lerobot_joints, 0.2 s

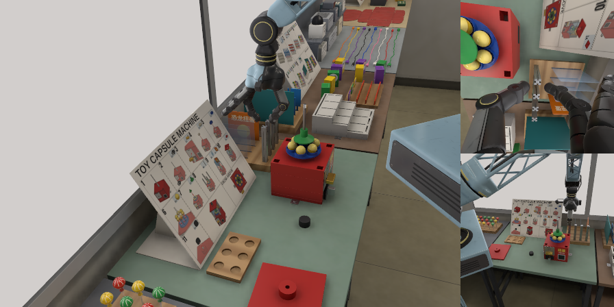R joints 10 60 42 93 -50 45 2, 757 226 194, 3 4 -100, 63 77 5, 28, tips 0 -27 176, 30 123 159, 0 24 178, -30 125 157. Torso joints 696. Camera -342 672 785, 82 -24 -52, -32 -94 -7
{"j1.pos": 10.4, "j2.pos": 59.9, "j3.pos": 41.6, "j4.pos": 92.7, "j5.pos": -50.4, "j6.pos": 45.3, "j7.pos": 1.9, "grip.pos": 18, "thumb_x.pos": 0.0, "thumb_y.pos": -26.7, "thumb_z.pos": 175.9, "index_x.pos": 30.3, "index_y.pos": 122.6, "index_z.pos": 158.9, "middle_x.pos": 0.0, "middle_y.pos": 24.2, "middle_z.pos": 178.0, "ring_x.pos": -30.3, "ring_y.pos": 124.7, "ring_z.pos": 157.1, "t1.pos": 696.1}

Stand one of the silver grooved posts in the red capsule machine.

{"j1.pos": 10.0, "j2.pos": 61.5, "j3.pos": 41.2, "j4.pos": 91.9, "j5.pos": -51.7, "j6.pos": 44.8, "j7.pos": 3.2, "grip.pos": 18, "thumb_x.pos": 0.0, "thumb_y.pos": -26.7, "thumb_z.pos": 176.2, "index_x.pos": 30.3, "index_y.pos": 125.1, "index_z.pos": 156.4, "middle_x.pos": 0.0, "middle_y.pos": 24.4, "middle_z.pos": 178.1, "ring_x.pos": -30.3, "ring_y.pos": 123.7, "ring_z.pos": 157.8, "t1.pos": 696.0}
